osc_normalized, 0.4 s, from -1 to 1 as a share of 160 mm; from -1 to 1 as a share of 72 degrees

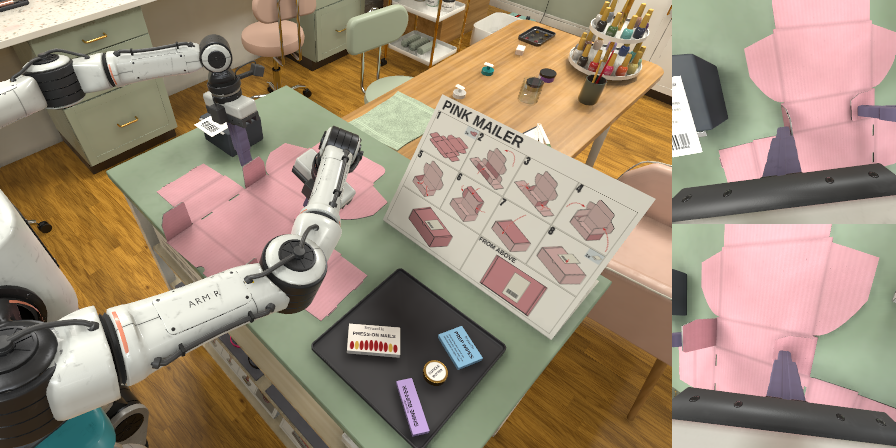R 610 -67 23, 1 37 -93, 0 -93 -37, 0. L 609 133 70, 0 -14 -99, 0 -99 14, 0. Base. Camera 108 -594 776, 51 45 -74, 66 -75 0

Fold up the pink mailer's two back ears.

[0.000, 0.000, 0.000, 0.000, 0.000, 0.000, 1.00, 0.000, -0.185, -0.225, -0.154, 0.002, 0.001, 1.00, 0.000, -0.001, -0.001]
